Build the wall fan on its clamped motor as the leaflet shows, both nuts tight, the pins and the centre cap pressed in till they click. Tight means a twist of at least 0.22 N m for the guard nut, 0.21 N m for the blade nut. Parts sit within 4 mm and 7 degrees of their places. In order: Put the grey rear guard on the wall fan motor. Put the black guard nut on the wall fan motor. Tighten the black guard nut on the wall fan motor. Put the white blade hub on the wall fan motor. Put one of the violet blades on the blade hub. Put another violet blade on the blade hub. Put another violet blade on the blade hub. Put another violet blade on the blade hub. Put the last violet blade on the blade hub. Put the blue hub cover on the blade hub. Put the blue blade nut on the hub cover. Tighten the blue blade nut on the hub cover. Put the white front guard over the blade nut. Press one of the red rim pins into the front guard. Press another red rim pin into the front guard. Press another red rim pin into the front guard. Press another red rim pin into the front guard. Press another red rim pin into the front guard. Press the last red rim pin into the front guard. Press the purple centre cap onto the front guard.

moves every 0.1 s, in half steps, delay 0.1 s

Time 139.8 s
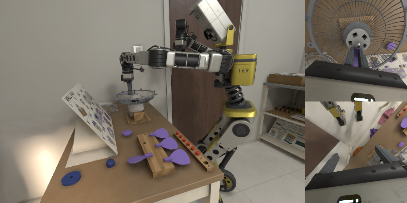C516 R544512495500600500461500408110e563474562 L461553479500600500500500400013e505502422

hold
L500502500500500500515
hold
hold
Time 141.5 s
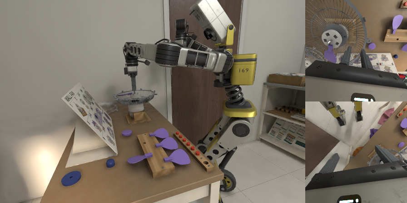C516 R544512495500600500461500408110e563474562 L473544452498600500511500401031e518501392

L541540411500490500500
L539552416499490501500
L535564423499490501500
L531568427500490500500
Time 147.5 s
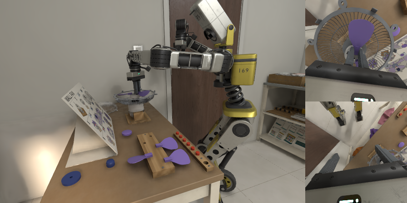C516 R544512495500600500461500408110e563474562 L473553475501600500442500418013e507503412

L500502500
hold
hold
L500502500500500500515
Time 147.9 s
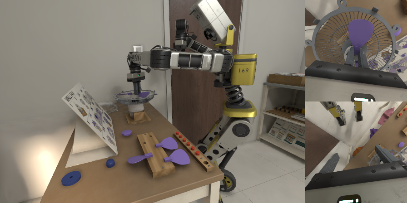C516 R544512495500600500461500408110e563474562 L473553475501600500442500418013e507503412

hold
hold
hold
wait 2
L500474500
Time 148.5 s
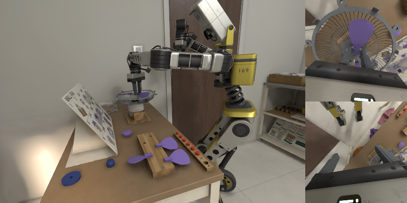C516 R544512495500600500461500408110e563474562 L473554475501600500442500418028e507503412

L500448497500498500500
L502438480500490500500
L508448457499482499500
L513476429500480497500e524488443
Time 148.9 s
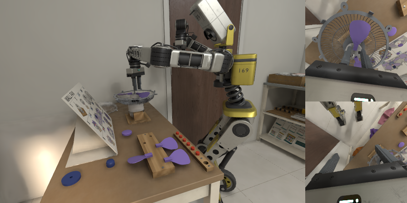C516 R544512495500600500461500408110e563474562 L474543472501600500447500415028e509499409

L516504408501478499500
L519518396500476500500
L519522399499476499503
L519528402498478496500
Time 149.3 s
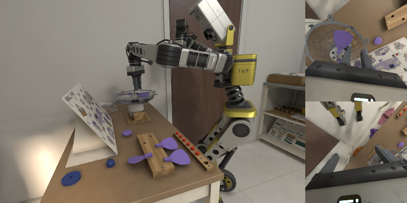C516 R544512495500600500461500408110e563474562 L477544451501600500462501407028e518502391

L518534403500478497500
L516538402499478499500
L518542403499476499503
L516542405499476499500
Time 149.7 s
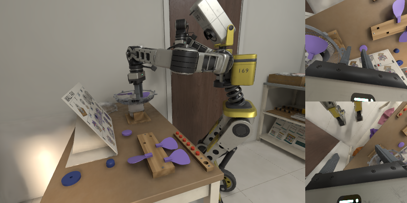C516 R544512495500600500461500408110e563474562 L480550432502600500477501403031e527506379

L516542405499478499500
L516542405499478499500
L519542405500476497500
L516542405499476499500
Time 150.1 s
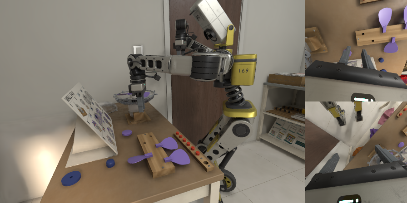C516 R544512495500600500461500408110e563474562 L485561408504600501497501400034e544511367

L516542405499478499500
L518542406500478500500
L516542405500476500500
Re500498500 L516542405499478499500e537508488
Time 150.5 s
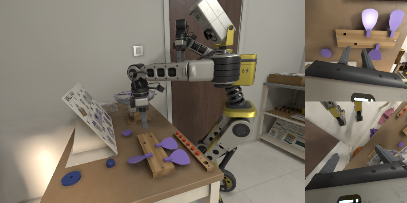C516 R544512495500600500461500408110e563474562 L488569390504600501512501401034e553512363

L516542411499480499500e530510492
L513538435500484500500
L508534460500490500500
L501520482
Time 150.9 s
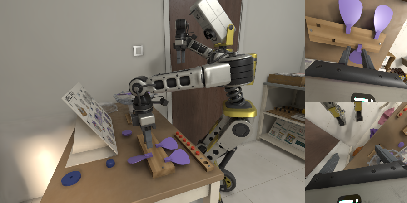C516 R544512495500600500461500408110e563474562 L491579371505600502527501404034e559514361

L500506494499498499500
L500500500
hold
L500502500
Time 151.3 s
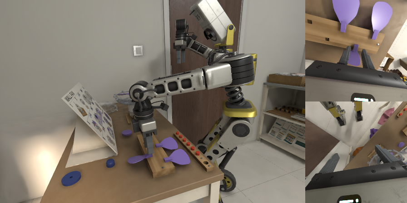C516 R544512495500600500461500408110e563474562 L491581369505600502530500404034e559514361

L499516501501502501500
L499530501
L499530501500502500500
L501524501
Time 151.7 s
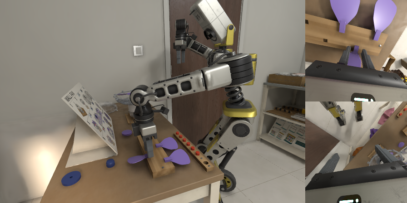C516 R544512495500600500461500408110e563474562 L491586369505600502529501404034e558514361

L503512500
hold
L500500500
L499500501499500501466
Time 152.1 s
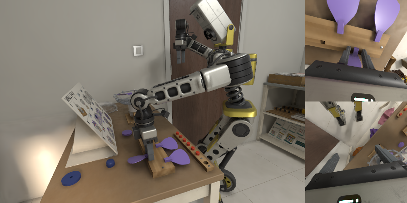C516 R544512495500600500461500408110e563474562 L492588369505600502528500404034e558514361

hold
L500500500500500500500
hold
hold
hold
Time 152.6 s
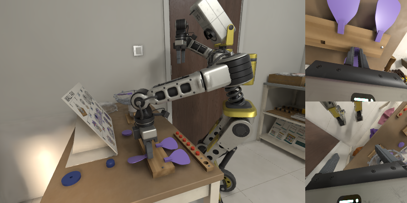C516 R544512495500600500461500408110e563474562 L491588369505600502528500404013e558514361

L500470500500504500500
L499440504500508500500
L494430530501518501500
L487434560501530501500
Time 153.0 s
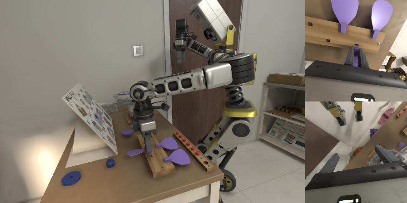C516 R544512495500600500461500408110e563474562 L491578372504600502521501402013e559513361

L481442581500534500500
L478448592500534500500
L479452597500534500500
L479454597501534501500
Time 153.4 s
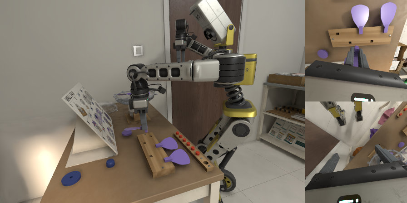C516 R544512495500600500461500408110e563474562 L487567389504600500498501400013e554512363

L477454597501534501500
L477452597501534501500
L478452598501534501500
L478452598501534501500e436478544
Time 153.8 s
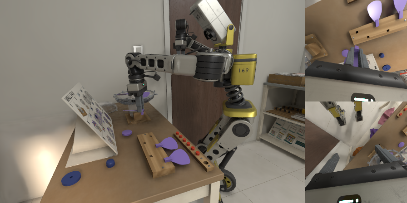C516 R544512495500600500461500408110e563474562 L482555413503600500468501405013e538510371

L478454595501534501500e436474549
L478454595501534501500e440470554
L478456598500534500500e439476561
L477458600501534501500e441476568
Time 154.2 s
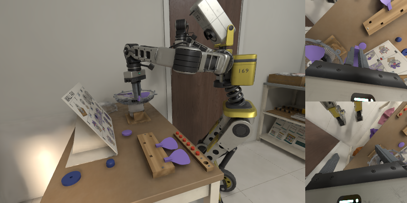C516 R544512495500600500461500408110e563474562 L478546432502600500447501415013e527505379

L477468602501534501500e445474575
L475474604500534503500
L475480607501534501500
L475484607501534501500
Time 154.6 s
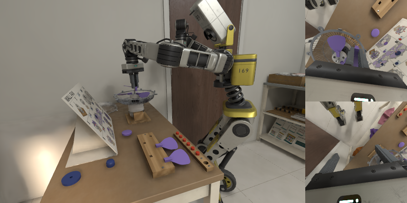C516 R544512495500600500461500408110e563474562 L472539455502600499427501432013e515500396

L475490604501534501500
L477500602503534503500
L479518591502534504500
L483536570500532503500e489506561
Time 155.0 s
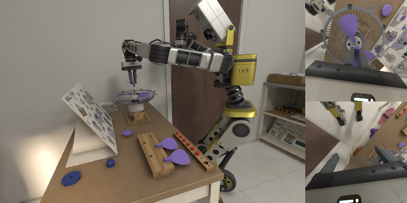C516 R544512495500600500461500408110e563474562 L468537478501600500411501454013e507497417

L489550537501524501500
L496552510501514501500
L499534499
L500510497
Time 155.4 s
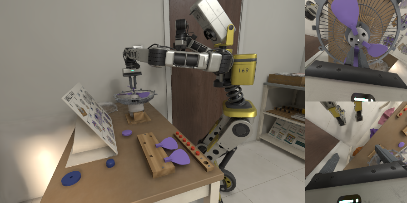C516 R544512495500600500461500408110e563474562 L466548485500600500405500468013e505501425

L501500501
hold
hold
L500504497
